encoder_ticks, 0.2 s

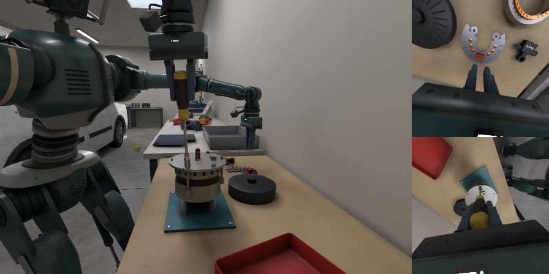R joints 139 27 -129 101 -41 67 137, 431 -93 332, -1 19 -98, -100 -6 0, 29. L joints 91 43 -103 64 -84 79 -132, 573 336 132, 0 0 -100, -46 89 0, 15. Torso joints 402. Base. Camera 588 -521 327, -23 95 -19, 97 24 0
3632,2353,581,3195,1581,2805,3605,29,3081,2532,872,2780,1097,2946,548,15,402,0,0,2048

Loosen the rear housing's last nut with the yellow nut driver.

3628,2319,591,3179,1580,2817,3602,0,3081,2532,872,2779,1097,2946,547,15,402,0,0,2048
